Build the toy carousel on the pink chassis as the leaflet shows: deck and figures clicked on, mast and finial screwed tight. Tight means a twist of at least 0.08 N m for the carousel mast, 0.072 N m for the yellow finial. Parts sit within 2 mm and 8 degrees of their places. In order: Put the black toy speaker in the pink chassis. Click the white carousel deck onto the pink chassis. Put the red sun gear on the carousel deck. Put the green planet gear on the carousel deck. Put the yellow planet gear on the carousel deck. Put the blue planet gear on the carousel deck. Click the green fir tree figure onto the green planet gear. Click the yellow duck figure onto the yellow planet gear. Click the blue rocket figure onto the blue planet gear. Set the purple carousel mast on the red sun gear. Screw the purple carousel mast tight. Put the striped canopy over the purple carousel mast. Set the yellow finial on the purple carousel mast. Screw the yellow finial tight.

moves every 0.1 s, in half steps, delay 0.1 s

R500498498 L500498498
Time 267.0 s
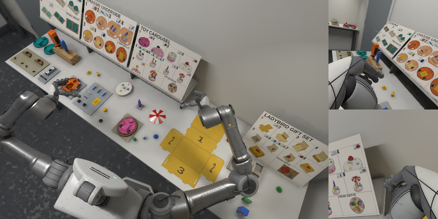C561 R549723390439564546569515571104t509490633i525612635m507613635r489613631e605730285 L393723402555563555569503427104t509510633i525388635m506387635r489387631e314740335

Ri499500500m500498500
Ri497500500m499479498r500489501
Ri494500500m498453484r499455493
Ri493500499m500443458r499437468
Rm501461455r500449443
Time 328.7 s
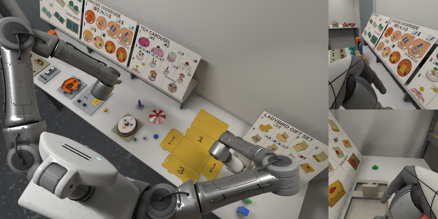C561 R624770316538587533562503421015t515529634i516573636m507547580r489543571e607657275 L452716414543579544572500430016t515472634i516427636m507453580r489456571e390617376

R583498432498520500500
R589498436498522502500
R590500443498522502500e503500474
R593506449498522500500
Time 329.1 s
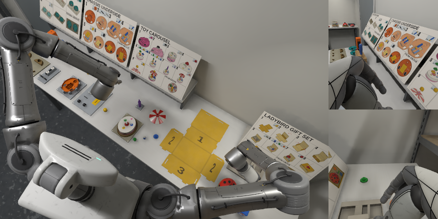C561 R642770302541587525548503412015t515529634i516573636m507547580r489543571e608656265 L452716414543579544572500430016t515472634i516427636m507453580r489456571e390617376

R592514453498522500500
R592524457498524500500
R590534461498524500500
R587542462498522500500
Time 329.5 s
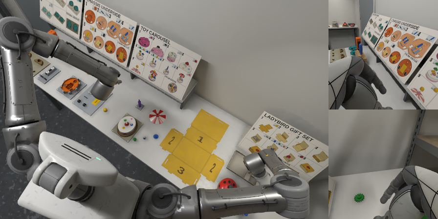C561 R662775292545588517533501406015t515529634i516573636m507547580r489543571e609663266 L452716414543579544572500430016t515472634i516427636m507453580r489456571e390617376

R581548466498520500500
R563552476500514500500
R542550485500510500500
R519530492
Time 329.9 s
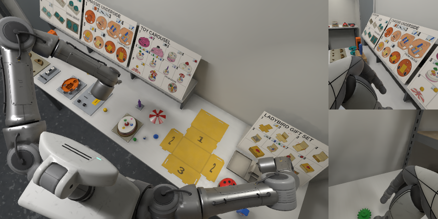C561 R677784286546588510521500402015t515529634i516573636m507547580r489543571e608674271 L452716414543579544572500430016t515472634i516427636m507453580r489456571e390617376

R502510498
hold
hold
hold
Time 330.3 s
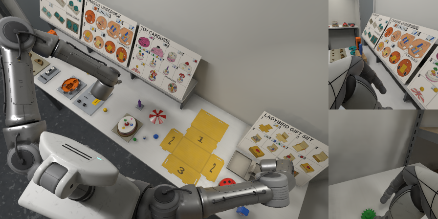C561 R680789285546588509519500402015t515529634i516573636m507547580r489543571e608680272 L452716414543579544572500430016t515472634i516427636m507453580r489456571e390617376

hold
R496496500
R494496501
hold
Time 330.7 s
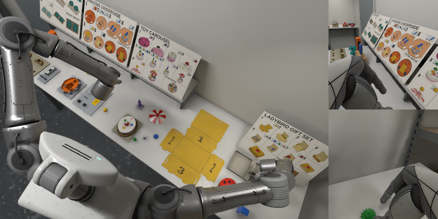C561 R680789286546588509519500402015t515529634i516573636m507547580r489543571e608680272 L452716414543579544572500430016t515472634i516427636m507453580r489456571e390617376

R494496499
hold
hold
R506508501
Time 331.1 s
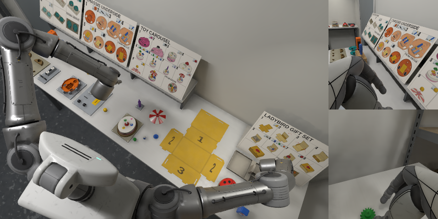C561 R679788286546588509519500402015t515529634i516573636m507547580r489543571e608679272 L452716414543579544572500430016t515472634i516427636m507453580r489456571e390617376

R514518502
R518526500
R520526498
R518524500
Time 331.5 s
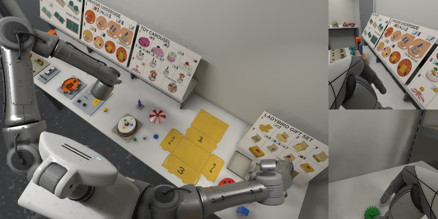C561 R683794286546589509519500402015t515529634i516573636m507547580r489543571e606687275 L452716414543579544572500430016t515472634i516427636m507453580r489456571e390617376

R512518501
R506508499
hold
hold
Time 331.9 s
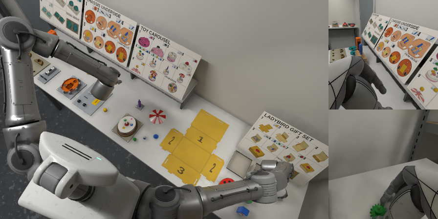C561 R686797286546588509519500402015t515529634i516573636m507547580r489543571e605693276 L452716414543579544572500430016t515472634i516427636m507453580r489456571e390617376

hold
hold
hold
R496496498
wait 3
Rt501504500i500495500
Rt501506500i500493500
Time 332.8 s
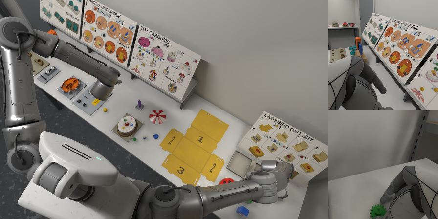C561 R686797286546588509519500402015t515529634i516573636m507547580r489543571e605692276 L452716414543579544572500430016t515472634i516427636m507453580r489456571e390617376

Ri501493500
Rt501505500i501493500
Rt501505500i501493500
Rt500501500i500497499
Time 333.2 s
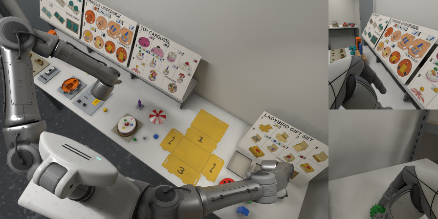C561 R686797286546588509519500402005t516535635i517565636m507547580r489543571e605692276 L452716414543579544572500430016t515472634i516427636m507453580r489456571e390617376

Rt501505498i501494497m500500499r500500499
Rt501509497i502491496m500500496r500500497
Rt501507498i501494498
Rt500506498m500500497r500500497
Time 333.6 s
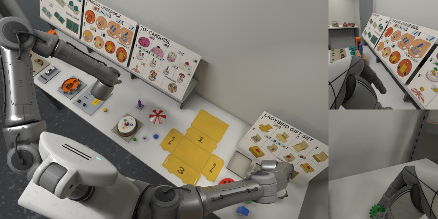C561 R686797286546588509519500402004t516536634i518563635m507547578r489543569e605692276 L452716414543579544572500430016t515472634i516427636m507453580r489456571e390617376

R498490498t500507498m500500497r500500497
R498482498t501507498m500500497r500500497
R496472498t501507498m500500497r500501497
R496466500t501506498m500500497
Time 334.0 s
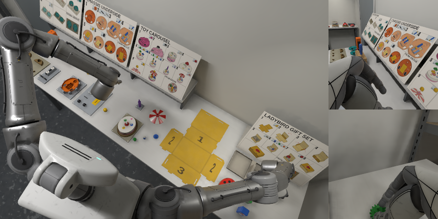C561 R686795286546588509519500402003t516536634i517563635m507548574r489543565e606689275 L452716414543579544572500430016t515472634i516427636m507453580r489456571e390617376

R496468500m500500497r500501498
Rr500501498
hold
hold
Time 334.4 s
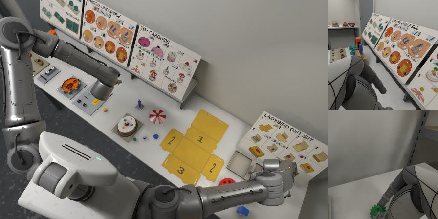C561 R685790286546588509519500402003t516536634i517563635m507548571r489545563e607685274 L452716414543579544572500430016t515472634i516427636m507453580r489456571e390617376

R498496500
R492484501
R483466506
R479450507
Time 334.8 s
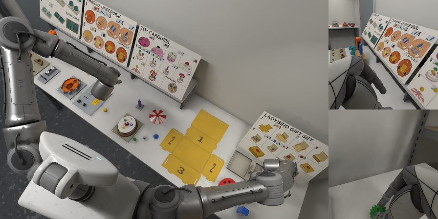C561 R685790286546588509519500402003t516536634i517563635m507548571r489545562e607685274 L452716414543579544572500430016t515472634i516427636m507453580r489456571e390617376

R477446509t501507498i501493498m500500499e504448499
R464448518t501508498i501492498m500501498r500501499
R442452531t501508498
R420460542t501508498m500501498r500501499
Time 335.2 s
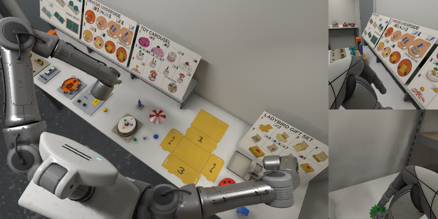C561 R679779290546588510520500402003t516536634i517563636m507548569r489546562e608670272 L452716414543579544572500430016t515472634i516427636m507453580r489456571e390617376

R405474551t501508498
R401482554
R398486556
R398486556
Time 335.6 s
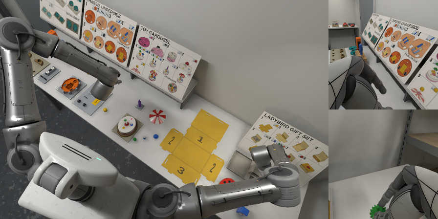C561 R662774299546588509520500402004t516536634i517563636m507549568r489547561e608664273 L452716414543579544572500430016t515472634i516427636m507453580r489456571e390617376

R397486554e491492541
R397486554e488492551
R399486554
R398486556
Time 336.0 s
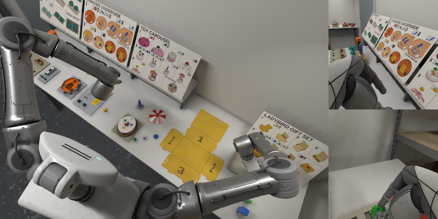C561 R642771310546588510520500402004t516536634i517563636m507549568r489547561e606661280 L452716414543579544572500430016t515472634i516427636m507453580r489456571e390616376

R396486556
R397488554
R397488554
R399486554
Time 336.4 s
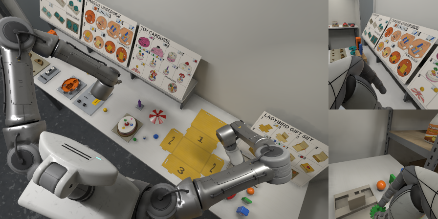C561 R619768323546588509520500402004t516536634i517563636m507549568r489547561e602661293 L452716414543579544572500430016t515472634i516427636m507453580r489456571e390617376

R399484554e467506572
R399486554
R399486554
R399484554
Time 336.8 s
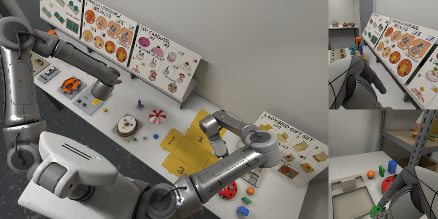C561 R601766333546588509520500402004t516536634i517563636m507549568r489547561e597662304 L452716414543579544572500430016t515472634i516427636m507453580r489456571e390617376

R401482552
R423484539
R459492519
hold
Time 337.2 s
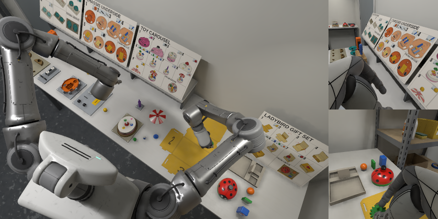C561 R580763344546588509519500402004t516536634i517563636m507549568r489547561e588664317 L452716414543579544572500430016t515472634i516427636m507453580r489456571e391616376

Rt500505499i500495498
Rt500504499i500496499m500499502r500499501
Rt500504499m500499503r500499502
R498498500m500499504r500499503
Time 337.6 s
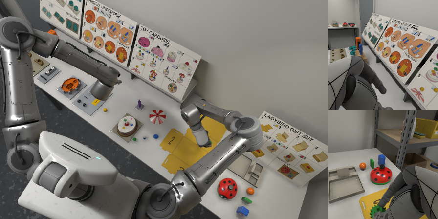C561 R580763344546588509519500402004t516536634i517563636m507548569r489546562e588664317 L452716414543579544572500430016t515472634i516427636m507453580r489456571e390616376

Rt500504499
R500500500
R500500498
hold
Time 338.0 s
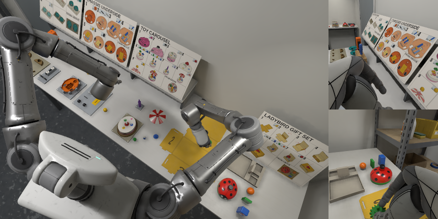C561 R580763344546588509519500402004t516536634i517563636m507548572r489545564e588664317 L452716414543579544572500430016t515472634i516427636m507453580r489456571e390616376

hold
hold
B499506496
B497518490
B494531482
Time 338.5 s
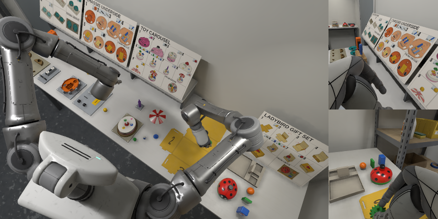C561 R580763343546588509519500402004t516536634i517563636m507548572r489545564e586665316 L452716414543579544571501430016t515472634i516427636m507453580r489456571e389616377

B492542475
B491551469
B490559465
B489564462
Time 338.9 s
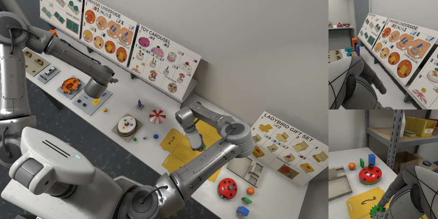C561 R569763337547588506512500401004t516536634i517563636m507548572r489545564e575664310 L446716416546579541567500425016t515472634i516427636m507453580r489456571e381616383

B489566461
B489565461
B490562463
B490556467
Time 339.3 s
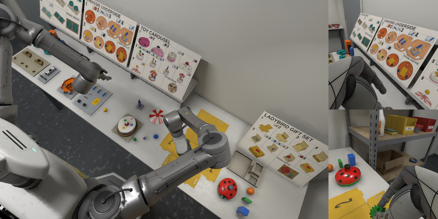C561 R551763329547588501501500400004t516536634i517563636m507548572r489545564e554665301 L437716420550579536558500418016t515472634i516427636m507453580r489456571e370617394

B492547472
B493536479
B496523486
B498511493
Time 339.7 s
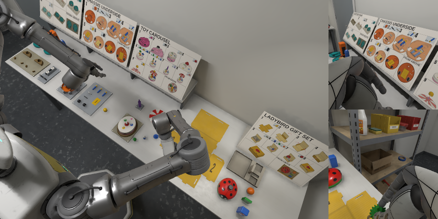C561 R535763324547588496493500400004t516536634i517563636m507548572r489545564e536665295 L429716425553579531550500414016t515472634i516427636m507453580r489456571e361617405

hold
hold
hold
hold
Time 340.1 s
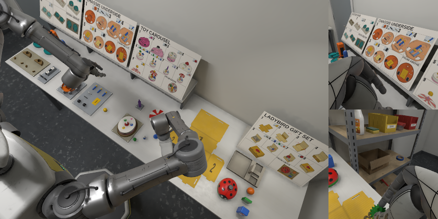C561 R535763323547588496492500400004t516536634i517563636m507548572r489545564e535665295 L431716425553579531550500413016t515472634i516427636m507453580r489456571e361616405

hold
hold
hold
hold
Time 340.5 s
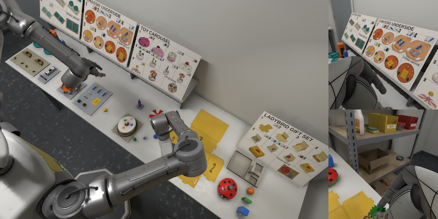C561 R535763323547588496492500400004t516536634i517563636m507548572r489545564e535665295 L430716425553579531550500413016t515472634i516427636m507453580r489456571e361616405

R467492522500484500500
R434486548500468500500
R414482562500460498500
R414484562500460498500
